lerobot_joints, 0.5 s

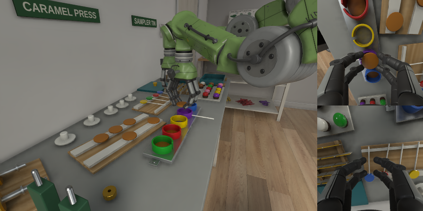R joints 6 22 31 45 138 122 43, 604 -258 66, -1 0 -100, 3 100 0, 15, tips 18 -16 147, 18 16 147, -18 15 147, -18 -15 147. L joints -35 6 32 70 126 139 -25, 452 -64 71, 0 1 -100, 99 -11 0, 29, tips 18 23 146, 18 -23 146, -18 -22 146, -18 22 146. Torso joints 753. Base. Camera 226 461 298, 49 -78 -39, -85 -52 -3
{"right_j1.pos": 6.5, "right_j2.pos": 22.1, "right_j3.pos": 31.1, "right_j4.pos": 45.0, "right_j5.pos": 137.8, "right_j6.pos": 122.3, "right_j7.pos": 43.1, "right_grip.pos": 12, "right_thumb_x.pos": 18.5, "right_thumb_y.pos": -15.6, "right_thumb_z.pos": 147.2, "right_index_x.pos": 18.4, "right_index_y.pos": 15.9, "right_index_z.pos": 147.1, "right_middle_x.pos": -18.4, "right_middle_y.pos": 15.2, "right_middle_z.pos": 147.0, "right_ring_x.pos": -18.4, "right_ring_y.pos": -15.4, "right_ring_z.pos": 146.8, "left_j1.pos": -35.4, "left_j2.pos": 6.5, "left_j3.pos": 31.6, "left_j4.pos": 70.3, "left_j5.pos": 126.3, "left_j6.pos": 139.1, "left_j7.pos": -24.5, "left_grip.pos": 23, "left_thumb_x.pos": 18.5, "left_thumb_y.pos": 22.8, "left_thumb_z.pos": 146.2, "left_index_x.pos": 18.4, "left_index_y.pos": -22.5, "left_index_z.pos": 145.9, "left_middle_x.pos": -18.4, "left_middle_y.pos": -22.0, "left_middle_z.pos": 146.1, "left_ring_x.pos": -18.4, "left_ring_y.pos": 21.9, "left_ring_z.pos": 145.9, "t1.pos": 752.6, "forward.pos": 0.0, "left.pos": 0.0, "turn_left.pos": 0.0}

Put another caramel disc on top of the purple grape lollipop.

{"right_j1.pos": 7.0, "right_j2.pos": 25.1, "right_j3.pos": 26.8, "right_j4.pos": 43.5, "right_j5.pos": 140.7, "right_j6.pos": 117.0, "right_j7.pos": 46.1, "right_grip.pos": 12, "right_thumb_x.pos": 18.5, "right_thumb_y.pos": -15.7, "right_thumb_z.pos": 147.2, "right_index_x.pos": 18.4, "right_index_y.pos": 16.0, "right_index_z.pos": 147.1, "right_middle_x.pos": -18.4, "right_middle_y.pos": 15.4, "right_middle_z.pos": 147.0, "right_ring_x.pos": -18.4, "right_ring_y.pos": -14.9, "right_ring_z.pos": 146.8, "left_j1.pos": -36.8, "left_j2.pos": 7.9, "left_j3.pos": 28.5, "left_j4.pos": 70.2, "left_j5.pos": 129.4, "left_j6.pos": 135.3, "left_j7.pos": -20.3, "left_grip.pos": 20, "left_thumb_x.pos": 18.4, "left_thumb_y.pos": 22.3, "left_thumb_z.pos": 145.9, "left_index_x.pos": 18.4, "left_index_y.pos": -20.6, "left_index_z.pos": 145.3, "left_middle_x.pos": -18.4, "left_middle_y.pos": -19.0, "left_middle_z.pos": 145.4, "left_ring_x.pos": -18.4, "left_ring_y.pos": 19.1, "left_ring_z.pos": 145.1, "t1.pos": 752.6, "forward.pos": 0.0, "left.pos": -0.1, "turn_left.pos": 0.0}
